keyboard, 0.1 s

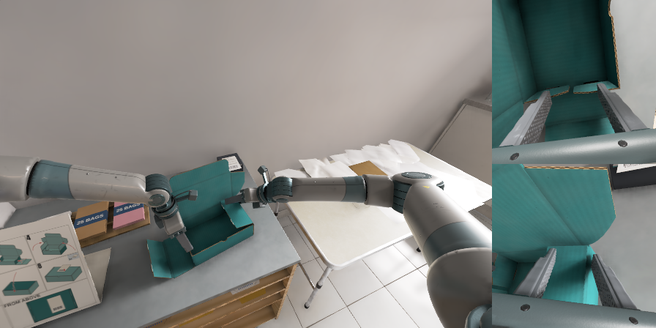R -48 626 535, -65 66 38, 75 48 45, 59. L -218 638 376, 10 99 5, 49 0 -87, 77. Base. Camera 719, 0 62 78, 100 0 0

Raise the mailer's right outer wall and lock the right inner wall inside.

R> f4 i3 l2 x1
